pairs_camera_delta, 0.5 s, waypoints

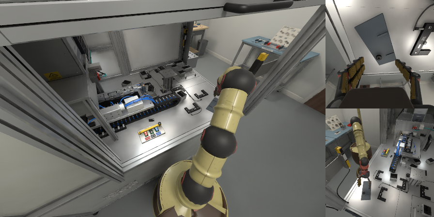R 532 -87 1016, 34 41 85, -50 -68 53, 100. Base. Camera 803, 0 -66 -76

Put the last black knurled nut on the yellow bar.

position x=+29 y=+4 z=+31 rotation rx=-1.9 ry=-0.8 rz=-6.2
